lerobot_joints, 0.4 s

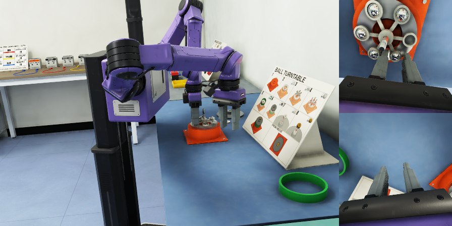R joints 143 58 43 117 -38 -95 12, 441 -261 1012, 0 0 -100, -89 46 0, 34. L joints 148 0 56 126 -27 -49 -68, 280 -19 943, 0 0 -100, 27 -96 0, 31. Torso joints 730. Base. Camera 533 -1302 1385, -26 92 -30, 97 25 -7
{"right_j1.pos": 143.0, "right_j2.pos": 57.5, "right_j3.pos": 42.5, "right_j4.pos": 117.0, "right_j5.pos": -37.9, "right_j6.pos": -95.2, "right_j7.pos": 12.3, "right_grip.pos": 36, "left_j1.pos": 148.3, "left_j2.pos": -0.3, "left_j3.pos": 56.3, "left_j4.pos": 126.0, "left_j5.pos": -27.1, "left_j6.pos": -49.3, "left_j7.pos": -67.7, "left_grip.pos": 33, "t1.pos": 730.0, "forward.pos": 0.0, "left.pos": 0.0, "turn_left.pos": 0.0}

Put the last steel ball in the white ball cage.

{"right_j1.pos": 143.0, "right_j2.pos": 57.5, "right_j3.pos": 42.5, "right_j4.pos": 116.9, "right_j5.pos": -37.9, "right_j6.pos": -95.2, "right_j7.pos": 12.3, "right_grip.pos": 36, "left_j1.pos": 148.4, "left_j2.pos": -0.7, "left_j3.pos": 56.4, "left_j4.pos": 125.9, "left_j5.pos": -27.1, "left_j6.pos": -49.4, "left_j7.pos": -67.4, "left_grip.pos": 33, "t1.pos": 729.9, "forward.pos": 0.1, "left.pos": 0.0, "turn_left.pos": 0.0}
